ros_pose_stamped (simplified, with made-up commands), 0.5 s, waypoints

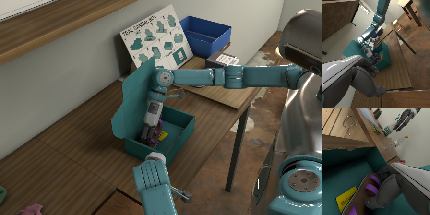R 557 -66 47, 17 3 -98, -14 99 0, 64, tips 15 9 124, 21 91 125, 4 86 125. L 408 212 172, 20 -8 -98, -32 93 -15, 40, tips 15 -19 125, 21 -74 126, 4 -74 125. Base. Camera 163 681 853, 33 -71 -62, -91 -42 -1
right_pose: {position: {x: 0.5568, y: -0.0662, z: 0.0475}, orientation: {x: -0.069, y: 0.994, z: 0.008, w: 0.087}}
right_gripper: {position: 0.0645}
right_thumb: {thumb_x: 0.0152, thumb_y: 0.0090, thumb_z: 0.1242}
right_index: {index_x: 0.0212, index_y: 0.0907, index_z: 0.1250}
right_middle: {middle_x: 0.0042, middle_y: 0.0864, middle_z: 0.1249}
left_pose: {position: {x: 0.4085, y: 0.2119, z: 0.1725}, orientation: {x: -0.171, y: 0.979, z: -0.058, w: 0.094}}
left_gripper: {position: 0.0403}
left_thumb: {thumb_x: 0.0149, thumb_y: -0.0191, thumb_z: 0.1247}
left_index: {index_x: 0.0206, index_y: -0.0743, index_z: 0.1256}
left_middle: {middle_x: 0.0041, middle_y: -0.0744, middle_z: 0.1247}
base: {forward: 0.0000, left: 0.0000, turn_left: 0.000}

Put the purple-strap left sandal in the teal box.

right_pose: {position: {x: 0.5572, y: -0.0671, z: 0.0464}, orientation: {x: -0.069, y: 0.994, z: 0.007, w: 0.087}}
right_gripper: {position: 0.0658}
right_thumb: {thumb_x: 0.0149, thumb_y: 0.0059, thumb_z: 0.1241}
right_index: {index_x: 0.0211, index_y: 0.0865, index_z: 0.1260}
right_middle: {middle_x: 0.0042, middle_y: 0.0873, middle_z: 0.1254}
left_pose: {position: {x: 0.4087, y: 0.2117, z: 0.1724}, orientation: {x: -0.171, y: 0.979, z: -0.058, w: 0.094}}
left_gripper: {position: 0.0399}
left_index: {index_x: 0.0205, index_y: -0.0747, index_z: 0.1247}
left_middle: {middle_x: 0.0041, middle_y: -0.0743, middle_z: 0.1246}
